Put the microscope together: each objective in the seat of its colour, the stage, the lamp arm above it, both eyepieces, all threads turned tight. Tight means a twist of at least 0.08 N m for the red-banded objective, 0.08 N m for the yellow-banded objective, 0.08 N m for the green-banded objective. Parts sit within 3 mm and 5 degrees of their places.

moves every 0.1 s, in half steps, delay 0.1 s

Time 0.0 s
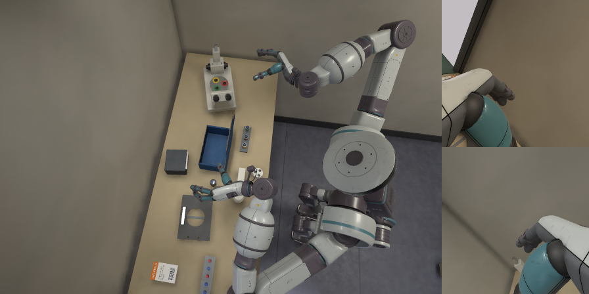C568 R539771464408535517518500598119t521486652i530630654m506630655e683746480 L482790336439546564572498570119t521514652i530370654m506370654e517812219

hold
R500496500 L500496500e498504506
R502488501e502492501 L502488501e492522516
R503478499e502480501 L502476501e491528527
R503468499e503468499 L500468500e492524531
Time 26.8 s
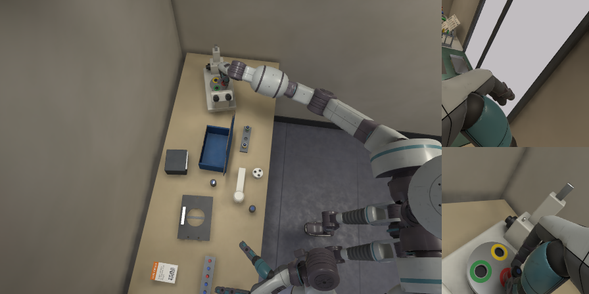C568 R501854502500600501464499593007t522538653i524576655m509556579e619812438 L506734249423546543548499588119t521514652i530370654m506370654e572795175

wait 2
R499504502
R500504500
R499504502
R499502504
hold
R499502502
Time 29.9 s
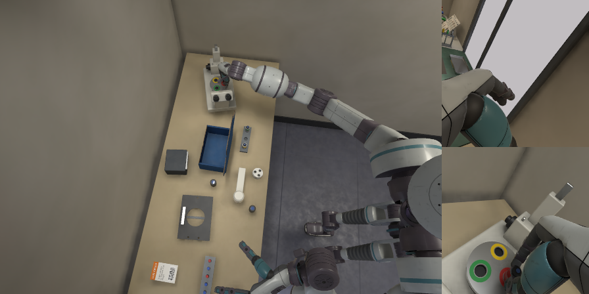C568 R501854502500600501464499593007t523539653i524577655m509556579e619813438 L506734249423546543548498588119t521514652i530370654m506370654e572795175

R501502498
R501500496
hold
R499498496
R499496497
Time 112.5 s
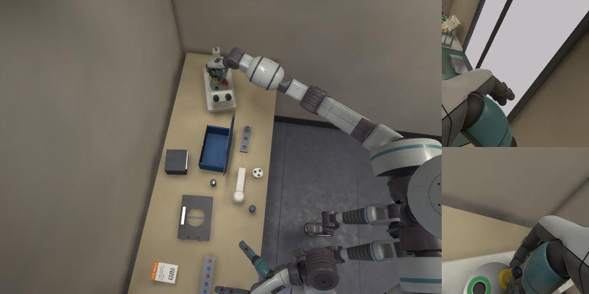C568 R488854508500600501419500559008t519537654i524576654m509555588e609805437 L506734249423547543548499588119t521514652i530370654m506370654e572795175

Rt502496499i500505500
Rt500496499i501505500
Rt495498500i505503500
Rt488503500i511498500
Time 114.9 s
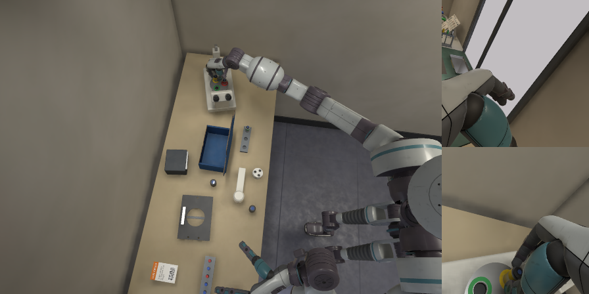C568 R488853507500600501419500559014t520534653i526581655m509555588e609805437 L506734249423546543548498588119t521514652i530370654m506370654e572795175

Rt485509500i513492500
Rt492509500i507492500
Rt501510500i500491499
Rt508510499i495490498
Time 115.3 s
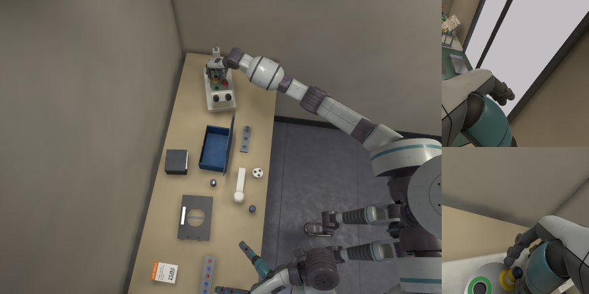C568 R488853507500600501419500559001t504542653i540573655m509555588e609805437 L506734249423546543548498588119t521514652i530370654m506370654e572795175

Rt509511499i494490497
Rt510507499i496494498
Rt510506499i496495498
Rt511506499i496495498
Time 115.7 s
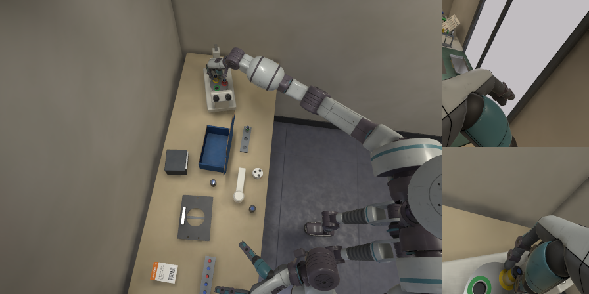C568 R488853507500600501419500559000t507544653i537569654m509555588e609805437 L506734249423546543548499588119t521514652i530370654m506370654e572795175

Rt511506498i494495497
Rt512507498i494495497
Rt513508497i494494497
R500500500t512510497i494493497
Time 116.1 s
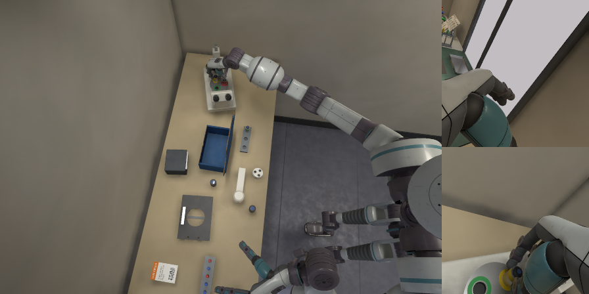C568 R488854507500600501419500559005t513539653i531573655m509555588e609805437 L506734249423546543548498588119t521514652i530370654m506370654e572795175

Rt511511497i495492497
hold
Rt503499499i499503500
Rt501496499i500506500
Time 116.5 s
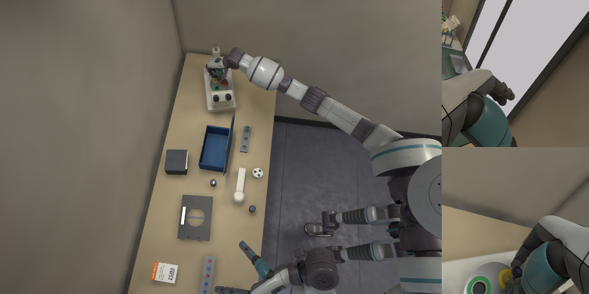C568 R488854508500600501419500559008t521537654i524576655m509555588e609805437 L506734249423546543548499588119t521514652i530370654m506370654e572795175

Rt500496500i502505500
Rt494499500i507502500
Rt487503500i512497500
Rt485508500i514493500
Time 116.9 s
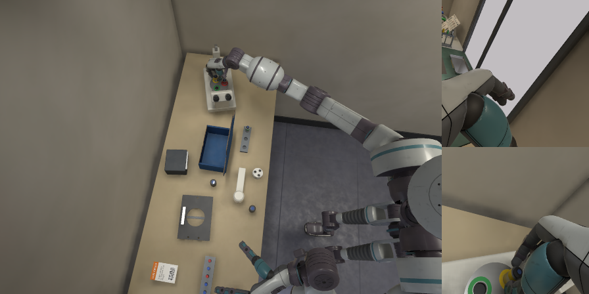C568 R488853507500600501419500559014t517534653i529581655m509555588e609805437 L506734249423546543548498588119t521514652i530370654m506370654e572795175

Rt489509500i510492500
Rt498509500i503491499
Rt505510499i496490498
Rt509511499i494489497
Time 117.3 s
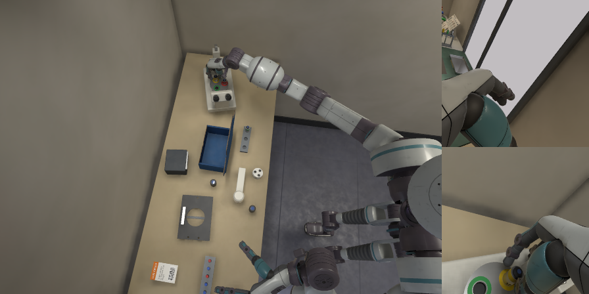C568 R488854507500600501419500559000t505543653i540571654m509555588e609805437 L506734249423546543548498588119t521514652i530370654m506370654e572795175

Rt509507500i495494499
Rt509506500
Rt510506499i495495498
Rt511507498i495495497
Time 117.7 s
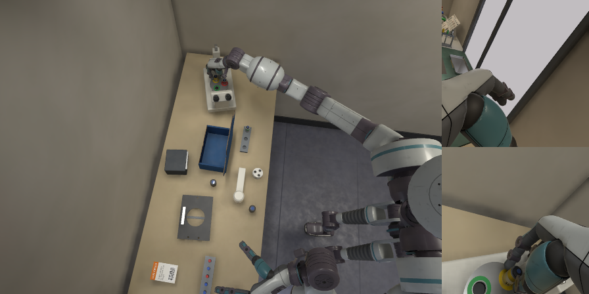C568 R488853507500600501419500559000t508543654i536570655m509555588e609805437 L506734249423546543548498588119t521514652i530370654m506370654e572795175

Rt512507498i494495497
Rt512508497i494495497
Rt512509497i494494497
Rt511510497i495492497
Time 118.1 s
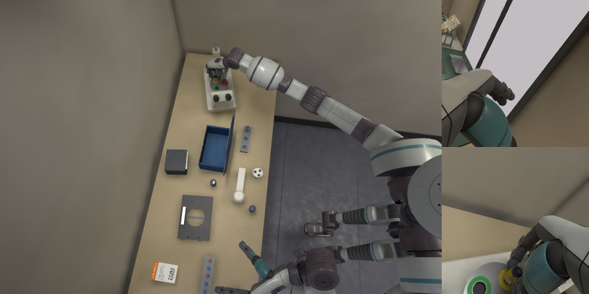C568 R488854508500600501419500559006t515538654i529574655m509555588e609805437 L506734249423546543548498588119t521514652i530370654m506370654e572795175

Rt510511497
Rt504500499i498502500
Rt502497499i499505500
Rt501496500i500505500
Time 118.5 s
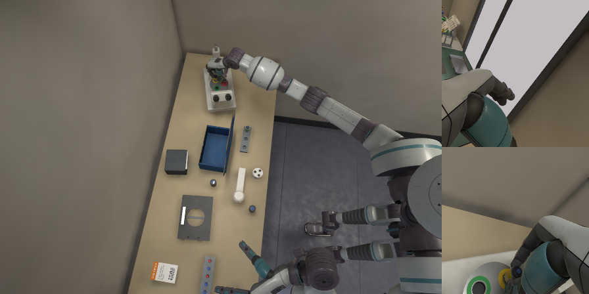C568 R488854508500600501419500559010t521536653i524577655m509555588e609805437 L506734249423546543548499588119t521514652i530370654m506370654e572795175

Rt496498500i504503500
Rt489502500i510499500
Rt485506500i514494500
Rt486509500i512492500
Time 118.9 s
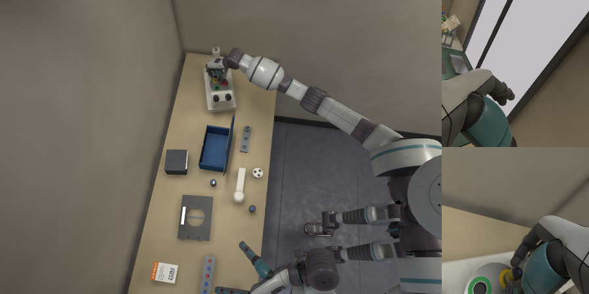C568 R488854507500600501419500559012t514535653i532580655m509555588e609805437 L506734249423546543548498588119t521514652i530370654m506370654e572795175

Rt494509500i506492500
Rt502510500i498491499
Rt508511499i494489497
Rt511507500i495492498
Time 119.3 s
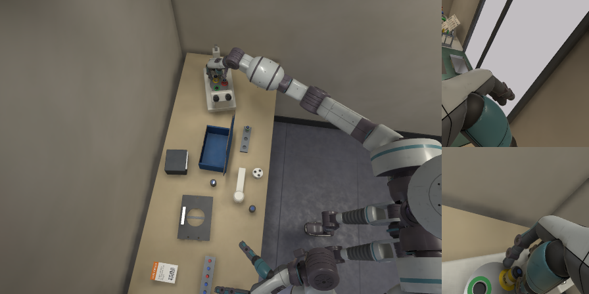C568 R488854507501600501419500559000t506544654i538569654m509555588e609805437 L506734249423546543548498588119t521514652i530370654m506370654e572795175

Rt510506499i496495498
Rt510506499i496495498
Rt510506498i495495497
Rt511507498i494495497
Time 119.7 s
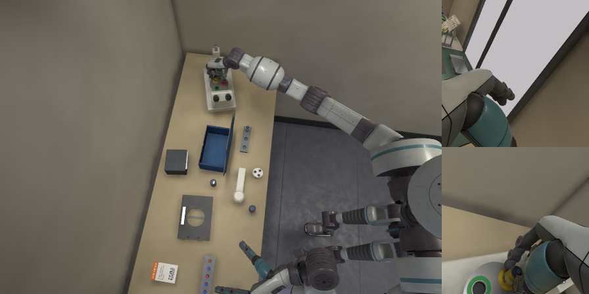C568 R488854508500600501419500559000t509542654i536570655m509555588e609805437 L506734249423546543548499588119t521514652i530370654m506370654e572795175

Rt512507498i494495497
Rt512508497i494494497
Rt512510497i495493497
Rt511511497i496492497
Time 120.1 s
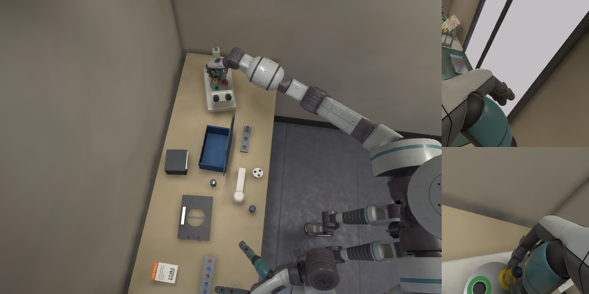C568 R488854508500600501419500559007t516538653i528575655m509555588e609805437 L506734249423547543548499588119t521514652i530370654m506370654e572795175

Rt505500500i497501500
Rt503498500i498504501
Rt503496499i500505500
Rt499497500i502504500
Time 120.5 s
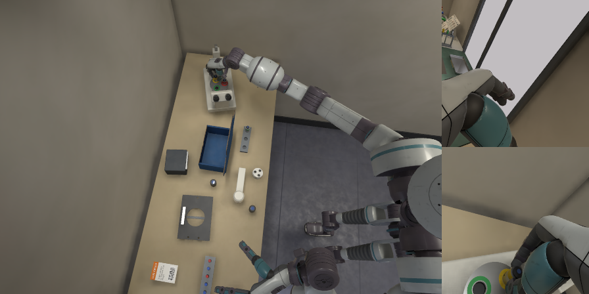C568 R488853507500600501419500559011t521535654i524578655m509555588e609805437 L506734249423546543548499588119t521514652i530370654m506370654e572795175

Rt493500500i508501500
Rt486505500i513496500
Rt485509500i514492500
Rt490509500i508492500
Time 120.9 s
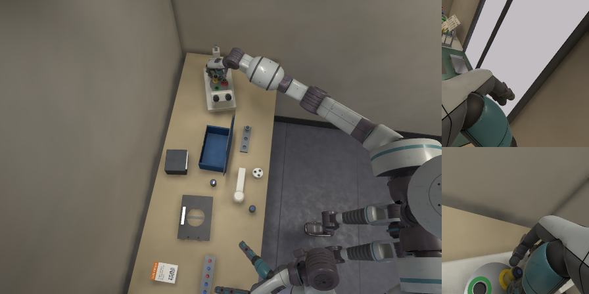C568 R488854507500600501419500559010t511536653i535578655m509555588e609805437 L506734249423547543548498588119t521514652i530370654m506370654e572795175

Rt499509500i501491499
Rt507510499i496490498
Rt509510499i494489497
Rt510506499i496495498
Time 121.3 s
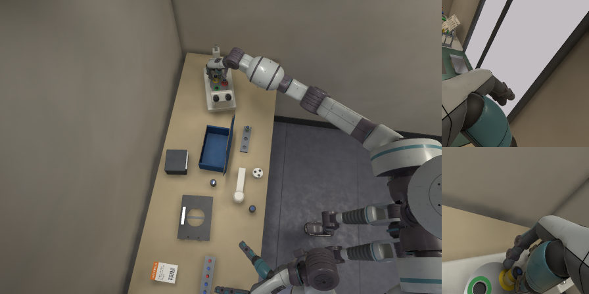C568 R489854507501600501419500559000t507545653i538568654m509555588e609805437 L506734249423546543548498588119t521514652i530370654m506370654e572795175

Ri496495498
Rt510504499i495496498
Rt511505499i495496498
Rt512505498i494496497
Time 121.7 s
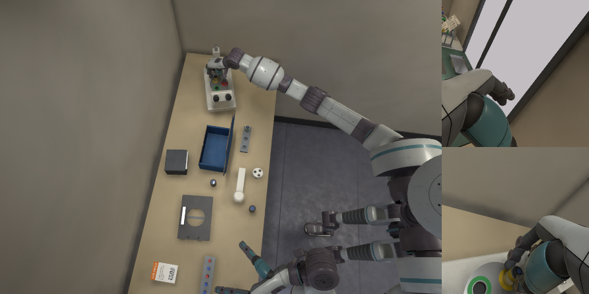C568 R488854507500600501419500559000t509543653i535570655m509555588e609805437 L506734249423546543548498588119t521514652i530370654m506370654e572795175

R500500500500502500500t513507498i494496497
Rt514508498i494495498
Rt514510498i495494498
hold
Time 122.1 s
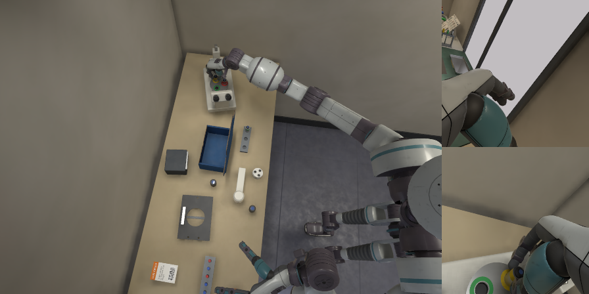C568 R488854507500600501419500559006t514538653i528573654m509555588e609806437 L506734248423546543548498588119t521514652i530370654m506370654e572795175

Rt506509497i498495498
Rt502502499i499502500
Rt501496499i498508500
Rt501496500
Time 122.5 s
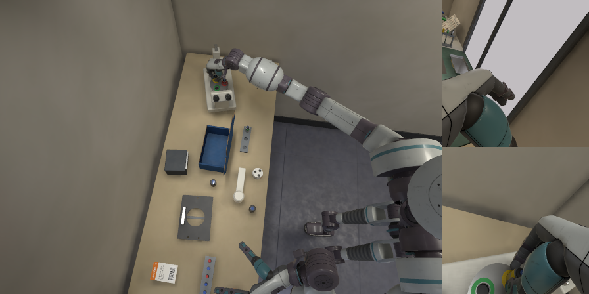C568 R488854507500600501420500559008t522537653i525575654m509555588e609806437 L506734248423547543548498588119t521514652i530370654m506370654e572795175

hold
hold
Rt500499500
hold
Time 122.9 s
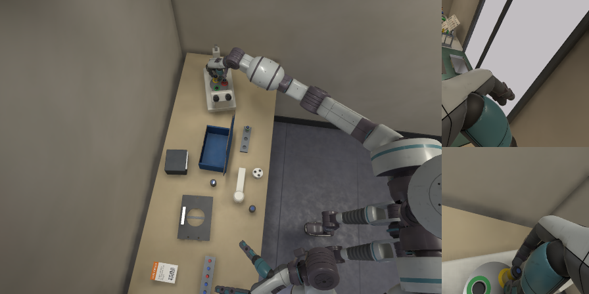C568 R489854508500600501420500560014t522534653i523581654m509555588e609805437 L506734249423546543548499588119t521514652i530370654m506370654e572795176

Rm500500502
Ri499501501m500500503
hold
Rt500503500i500499500m500499503
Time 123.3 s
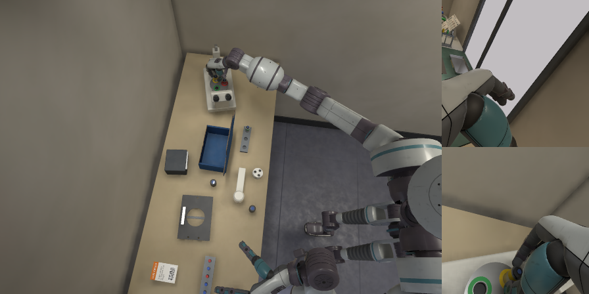C568 R488854507500600501420500560015t522533653i523582655m509555590e609805437 L506734249423546543548498588119t521514652i530370654m506370654e572795175

Rt500505500i501495500
R500500500500502500500i501494500
R500500500500504500500t499500500i500495500
R500500500500504500500i500494500
